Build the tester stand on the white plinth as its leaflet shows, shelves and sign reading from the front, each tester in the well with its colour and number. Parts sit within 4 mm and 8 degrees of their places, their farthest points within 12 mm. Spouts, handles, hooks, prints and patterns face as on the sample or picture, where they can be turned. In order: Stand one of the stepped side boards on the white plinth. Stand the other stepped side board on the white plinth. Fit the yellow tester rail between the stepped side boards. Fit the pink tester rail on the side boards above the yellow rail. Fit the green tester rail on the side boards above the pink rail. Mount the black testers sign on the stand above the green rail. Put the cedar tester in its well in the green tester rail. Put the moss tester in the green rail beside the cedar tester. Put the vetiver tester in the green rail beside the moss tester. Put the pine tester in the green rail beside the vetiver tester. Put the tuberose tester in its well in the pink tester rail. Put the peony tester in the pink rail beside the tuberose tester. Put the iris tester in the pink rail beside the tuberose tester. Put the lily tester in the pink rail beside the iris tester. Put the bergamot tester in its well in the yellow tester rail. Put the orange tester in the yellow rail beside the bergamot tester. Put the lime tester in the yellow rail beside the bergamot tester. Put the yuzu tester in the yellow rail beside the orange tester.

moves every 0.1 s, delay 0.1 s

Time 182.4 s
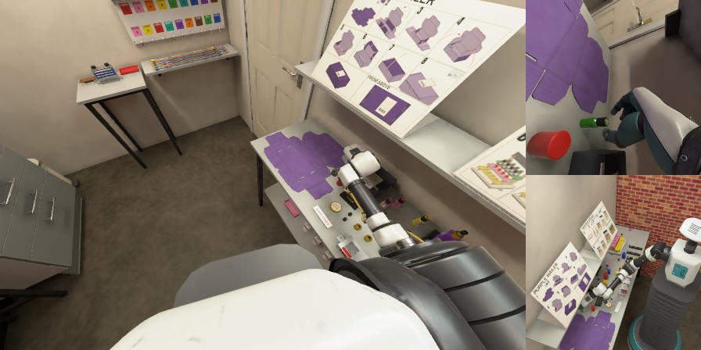C555 R604656381547585522482485597018t515524624i515570625m507544574r490540566l479539560e587615268 E486555

R499507499
R499503499
hold
R499499500
hold
hold
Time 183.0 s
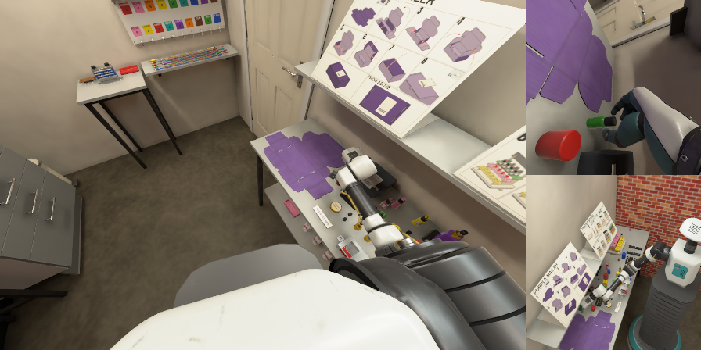C555 R603660381547585522482485597018t515524624i515570625m507544574r490540566l479539560e585616268 E486555

Rt500505500i500496500
hold
Rt500505500i500496500
Rt499505500i500496500
Ri500496500
Rt500504500i501496500
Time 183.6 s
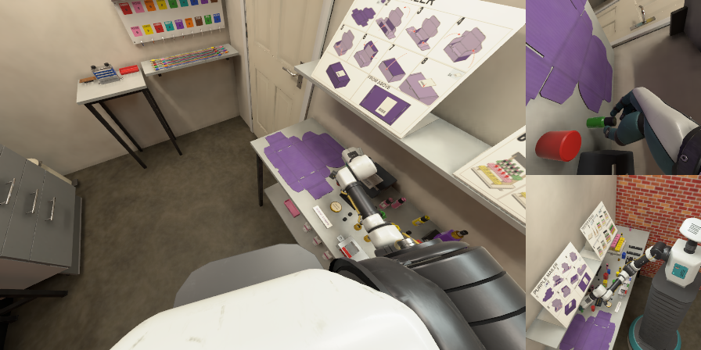C555 R603660381547585522482485597010t515530625i515566625m507544574r490540566l479539560e585616268 E486555

Rt500505500i500495500
Rt500503499i500498499
Rt501507498i501494498m500500498r500500498l500500498
Rt501509497i501492497m500500497r500500497
R499494500500501500500l501500497
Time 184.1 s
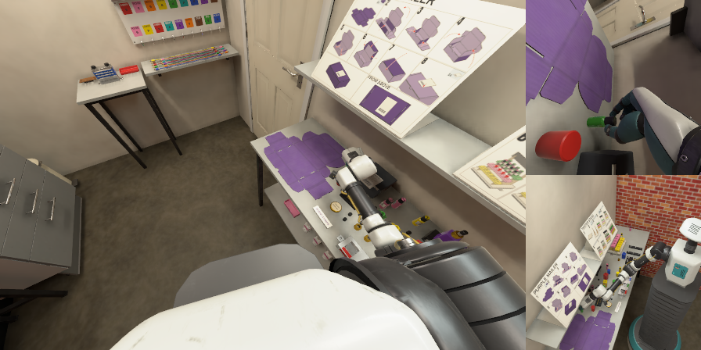C555 R604660381547585522482485597006t515533625i515563625m507544573r490540565l479539559e585616268 E486555

R499487500500503500500i501492498m500500497r500500497
R499483502500510500500m500500497r500500497l501500498
R499485503499520500500m500500497r500500497l500500498
R499490504499527501500
R499494505499531500500m500500497r500500497l500500498
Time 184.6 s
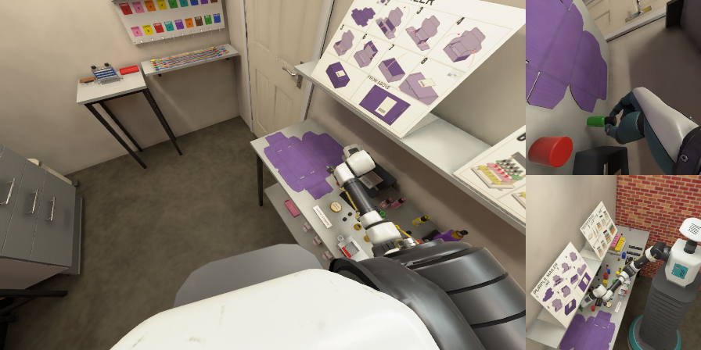C555 R604656382549586515496485599005t515533624i515562625m507544569r490540561l479540555e582617271 E486555

R500497504499532500500
R499498504499533500500m500500497r500501497l500501498
R499500502499532499500
R499501501499531499500m500500497l500501498
R499501500500527499500r499501499
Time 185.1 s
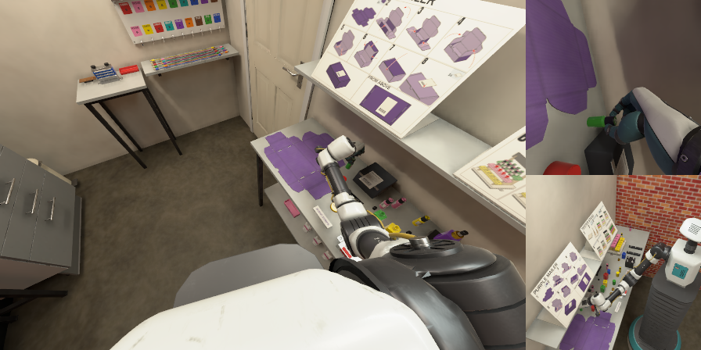C555 R604655382548586483552487584005t515533624i515562625m507544565r490541558l479540552e562616291 E486555

R498501499500522499500
R498503498500516499500
R498505498500510499500m500501499r500501499l500501499
R499504498500505499500
hold
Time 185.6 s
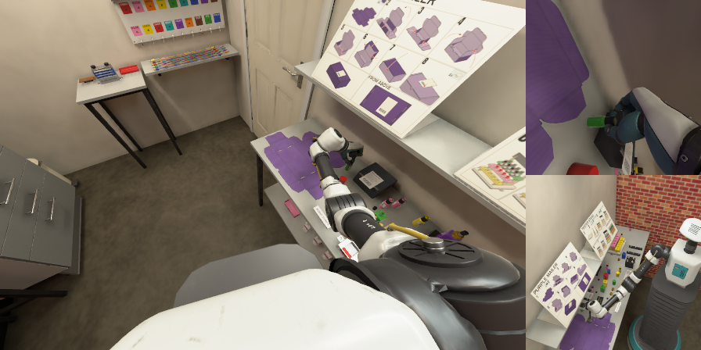C555 R604658381542585469575486565005t515533624i515562625m507545563r490542556l478541551e556611300 E486555

hold
hold
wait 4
R500498498
hold
hold
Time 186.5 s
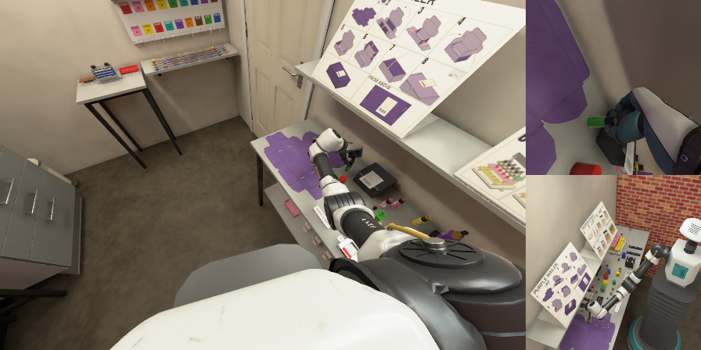C555 R604658381542585469575486564006t515533624i515562625m507545563r490542556l478542551e556611300 E486555

hold
R499501499
R499503499
R499504499
R500503498501500501500
R500502498
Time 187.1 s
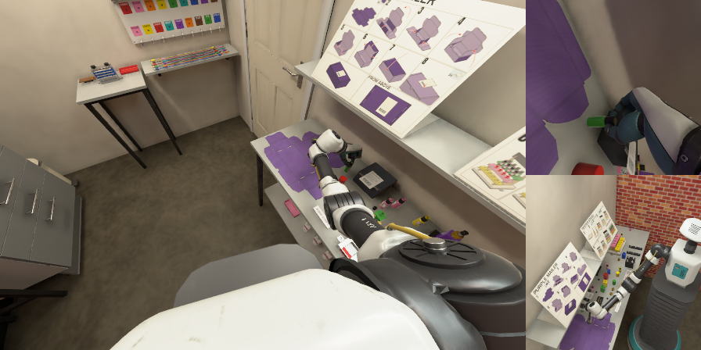C555 R604660381542585469575486564006t515533624i515562625m507545563r490542556l478542551e556611301 E486555

hold
hold
hold
Rt501504499i501496499
Rt500499500i500499500
Rt500498500i500502500
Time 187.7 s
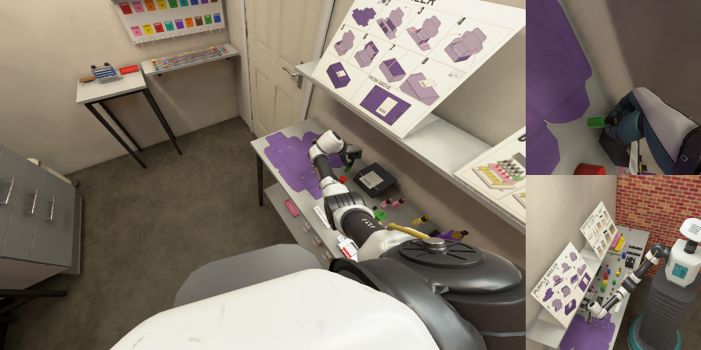C555 R604661381541586470576486564006t515533624i515563625m507545563r490542556l478542551e556611301 E486555

Rt500496500i500504500
Rt500492500i500507500m500500502r500499502l500499501
Rm500499506r500497503l501498505
Rt501495500i500502500m499500507r500499506l500499504
Rt501499500m499500506r500499504l501498504
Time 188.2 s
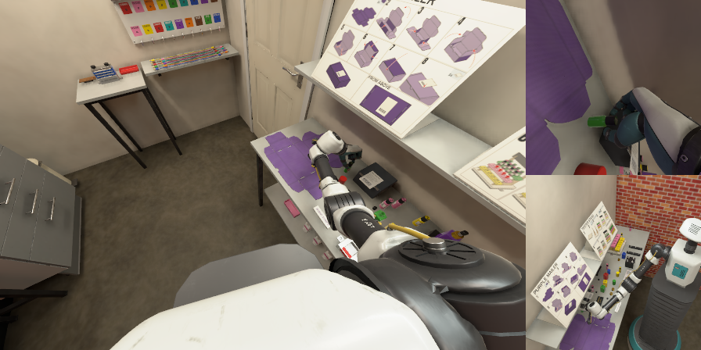C555 R604661381541586470576487564017t514525624i515570625m507544566r490540559l478540553e556611300 E486555

R499492499m499500505r500500503l500499504
R499482499m500500502r500500502l501499504
R505477497503496501500m500500502r500500502
R516480494509489504500m500500502r500500502
R525487492513483507500r500500502l500500501
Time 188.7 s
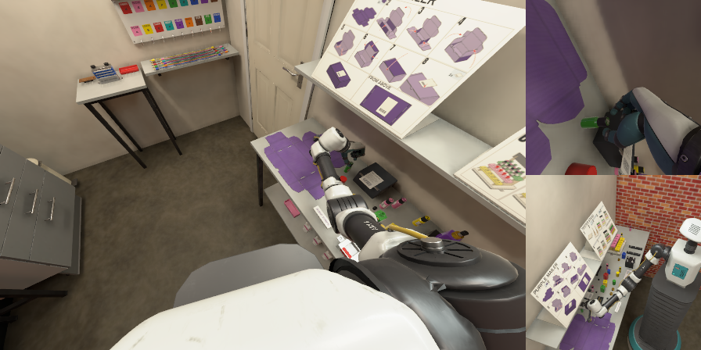C555 R605655381541587473573486566017t515524624i515569625m506544572r490540564l479539559e558612298 E486555

R526495496517479511500r500500502
R521501501519476514500m500499501
R513502504518475518500
R504498504516476522500
R494492500513477525500
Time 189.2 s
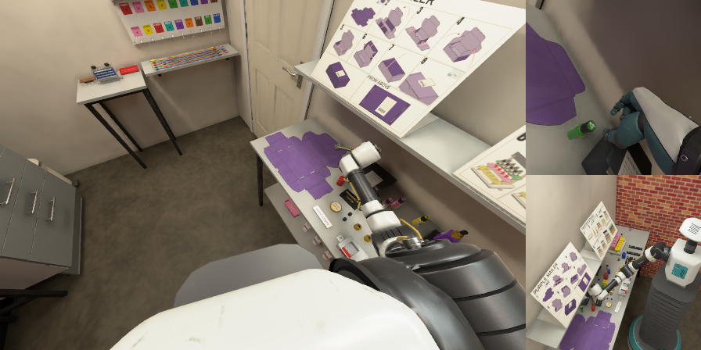C555 R614655383518597516546478586017t515524624i515569625m506543574r490540566l479539559e589611273 E486555

R486488495509480525500
R480487493504483522500
R479490494501487518500
R486499496500493511500
R494505499
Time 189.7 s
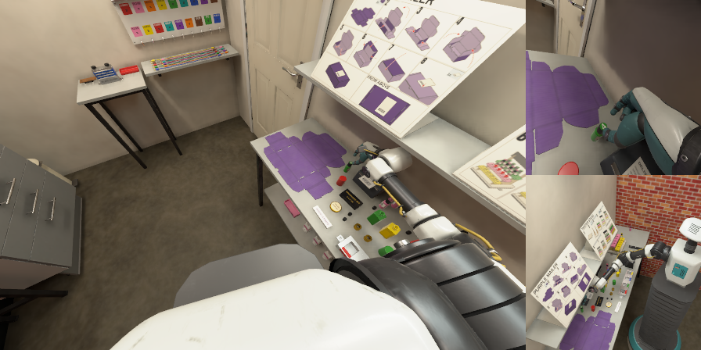C555 R605651381480595523529483594017t515524624i515569625m506543574r490540566l479539559e605599266 E486555

R498506499
hold
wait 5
R499498500
R499498501
hold
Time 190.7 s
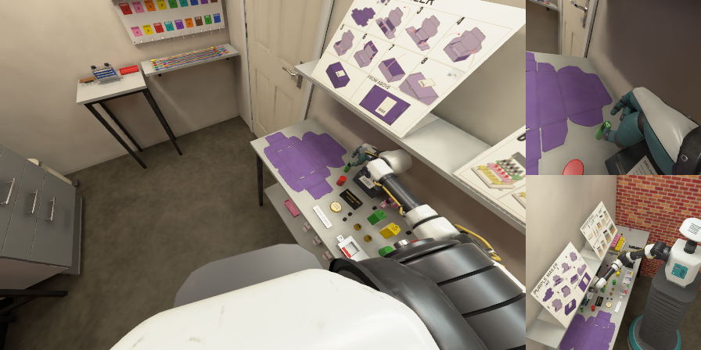C555 R604653381479595523529483594017t515524624i515569625m506543574r490540566l479539559e604600266 E486555

hold
hold
R499504500500499500500
R499509500500498500500
R499513500500498500500
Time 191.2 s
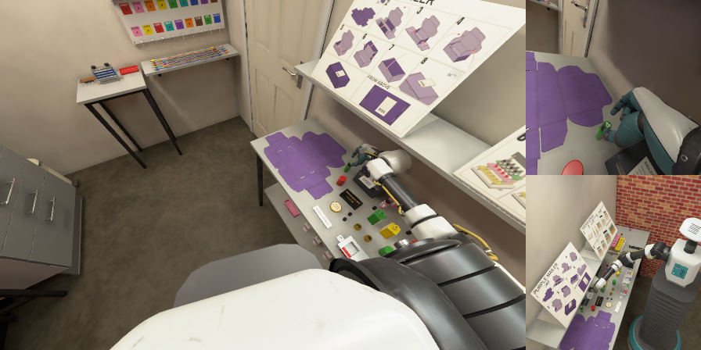C555 R605655381479595523528483595017t515524624i515569625m506543574r490540566l479539559e602601267 E486555

R499513500500498500500
R499511500500498500500
R499507500
R499503500500499499500
R499500500
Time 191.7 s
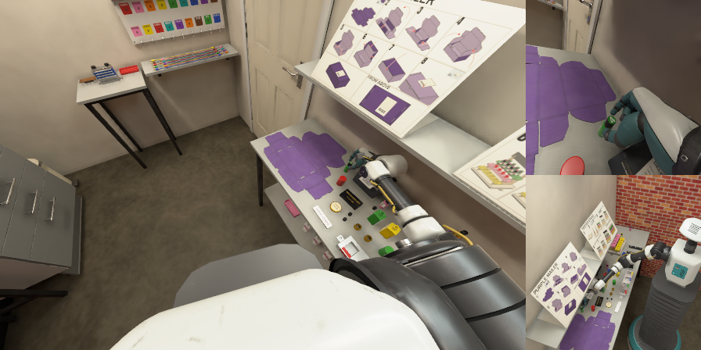C555 R605660381478595522525484595017t515524624i515569625m506543574r490540566l479539559e600604268 E486555

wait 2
Rt500505500i500495500
hold
Rt500505500
Rt500504500i500495500
Rt500504500i500495500
